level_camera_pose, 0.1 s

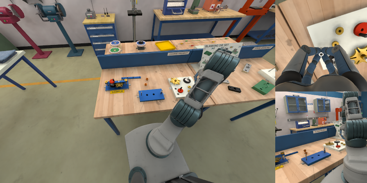R 536 609 545, 0 100 0, -58 0 81, 10, tips 0 -14 157, 14 0 157, 0 15 158, -15 0 157. Base. Camera 683, 0 80 60, 100 0 0
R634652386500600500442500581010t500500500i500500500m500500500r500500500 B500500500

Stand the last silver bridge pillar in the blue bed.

R630644386500600500442500581000t500514493i479500488m500478488r520500489
